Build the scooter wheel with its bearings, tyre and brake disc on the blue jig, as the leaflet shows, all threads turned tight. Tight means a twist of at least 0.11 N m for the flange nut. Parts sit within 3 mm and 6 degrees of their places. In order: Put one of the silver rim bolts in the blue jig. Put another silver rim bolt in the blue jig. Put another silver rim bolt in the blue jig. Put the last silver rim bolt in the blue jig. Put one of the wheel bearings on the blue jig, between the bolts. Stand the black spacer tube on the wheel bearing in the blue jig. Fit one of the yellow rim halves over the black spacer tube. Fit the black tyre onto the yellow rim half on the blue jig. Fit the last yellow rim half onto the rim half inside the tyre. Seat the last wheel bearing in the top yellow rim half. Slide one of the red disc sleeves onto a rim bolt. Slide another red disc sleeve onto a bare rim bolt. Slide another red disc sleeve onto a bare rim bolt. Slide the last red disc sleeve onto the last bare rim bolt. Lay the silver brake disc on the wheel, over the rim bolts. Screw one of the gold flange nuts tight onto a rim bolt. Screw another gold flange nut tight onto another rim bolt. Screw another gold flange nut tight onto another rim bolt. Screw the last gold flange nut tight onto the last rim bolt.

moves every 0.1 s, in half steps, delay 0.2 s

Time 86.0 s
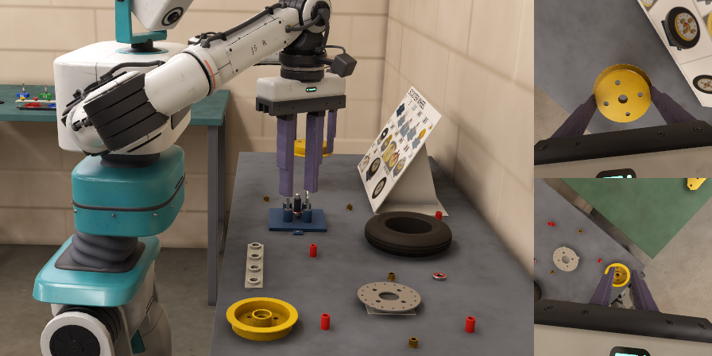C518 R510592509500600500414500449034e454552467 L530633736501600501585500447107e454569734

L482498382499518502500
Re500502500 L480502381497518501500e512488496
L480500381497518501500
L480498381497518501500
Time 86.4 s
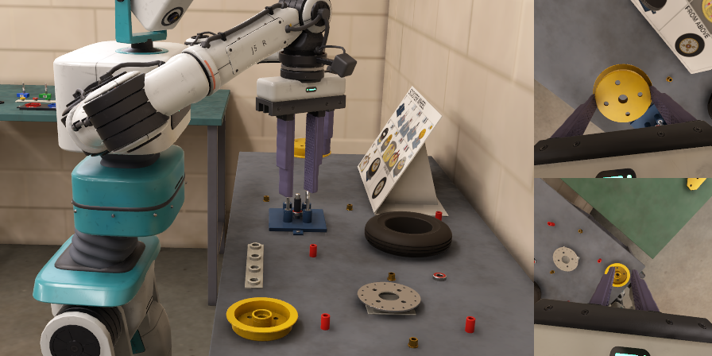C518 R510592509500600500414500449034e454553467 L526631711500600501577501436107e454568733

L480500381497518501500
L482500382497518501500
L481504387497518501500e558472472
L485522408499514502500e551476475
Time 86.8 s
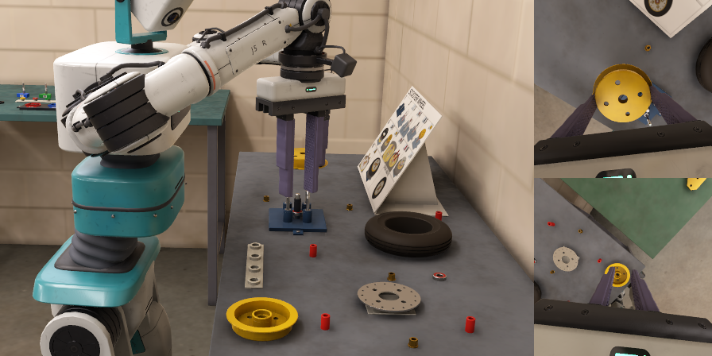C518 R510592509500600500414500449034e454553467 L521631686500600501567500426107e463564730

L490540437497510501500e539492480
L494552468e521504489
L497552489
L499532497
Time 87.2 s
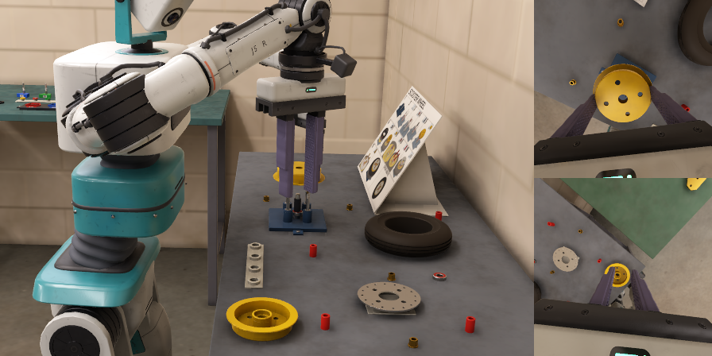C518 R510592509500600500414500449034e454553467 L518637668500600501560500420107e472561726

L500510500
hold
hold
L500508500
